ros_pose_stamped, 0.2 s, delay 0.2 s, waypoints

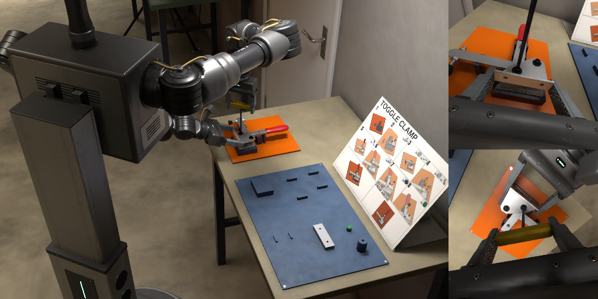R 550 -218 1039, 1 -1 -100, -2 100 -1, 79. L 528 -210 923, 58 -70 -41, -77 -64 0, 85. Camera -900 -823 2086, 71 33 -62, 41 -91 -2
right_pose: {position: {x: 0.5499, y: -0.2180, z: 1.0393}, orientation: {x: -0.009, y: 1.000, z: -0.004, w: 0.003}}
right_gripper: {position: 0.0792}
left_pose: {position: {x: 0.5276, y: -0.2101, z: 0.9227}, orientation: {x: 0.758, y: -0.358, z: 0.494, w: 0.231}}
left_gripper: {position: 0.0848}

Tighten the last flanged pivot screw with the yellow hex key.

right_pose: {position: {x: 0.5491, y: -0.2161, z: 1.0433}, orientation: {x: -0.400, y: 0.917, z: -0.003, w: 0.000}}
right_gripper: {position: 0.0597}
left_pose: {position: {x: 0.5276, y: -0.2103, z: 0.9229}, orientation: {x: 0.757, y: -0.359, z: 0.493, w: 0.232}}
left_gripper: {position: 0.0800}
